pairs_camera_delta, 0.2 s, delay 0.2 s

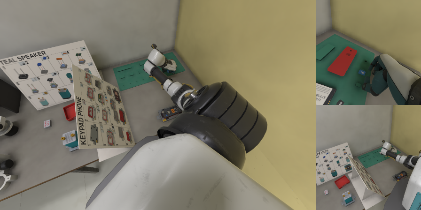R 75 -243 895, -5 33 94, 95 -27 15, 10, tips 17 29 106, 17 65 108, 7 43 74, -10 40 66, -22 39 59. Base. Head -50 60. Camera 684, 0 -50 -87

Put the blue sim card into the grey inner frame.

position x=-3 y=-8 z=+21 rotation rx=+0.5 ry=+0.0 rz=-0.3 grip=+1 thumb thumb_x=+0 thumb_y=+0 thumb_z=+0 index index_x=+0 index_y=+0 index_z=+0 middle middle_x=+0 middle_y=+0 middle_z=+0 ring ring_x=+0 ring_y=+0 ring_z=+0 little little_x=+0 little_y=+0 little_z=+0 | base forward=+0 left=+0 turn_left=+0.0 | head pan=+0.0 tilt=-0.1
